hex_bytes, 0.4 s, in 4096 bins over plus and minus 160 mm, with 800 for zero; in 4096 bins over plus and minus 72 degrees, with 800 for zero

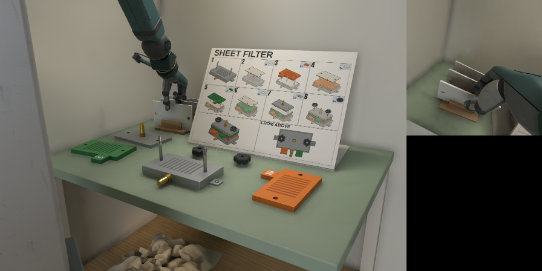R -105 274 1139, -19 97 15, 66 2 75, 11, tips 15 28 124, 16 65 125, 6 44 74. Base. Camera 361, -1 32 95, 100 2 0

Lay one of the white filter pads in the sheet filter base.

8057F9800800800800EDF7FF84E8008027D47FF800800800800800800
